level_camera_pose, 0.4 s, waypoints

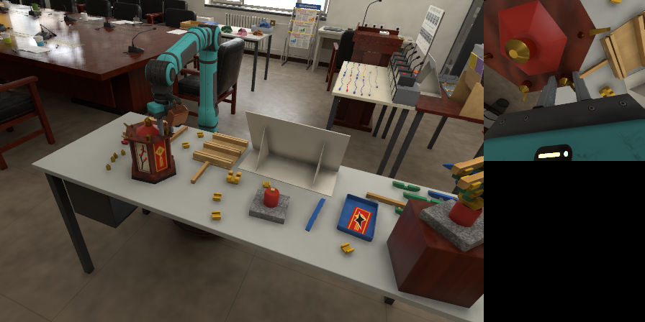R -259 531 975, 0 100 0, 68 0 73, 32. Camera 1518, 4 56 83, 100 -7 0
R435633494500600500568500573032

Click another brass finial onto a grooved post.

R425620491500600500576500565032
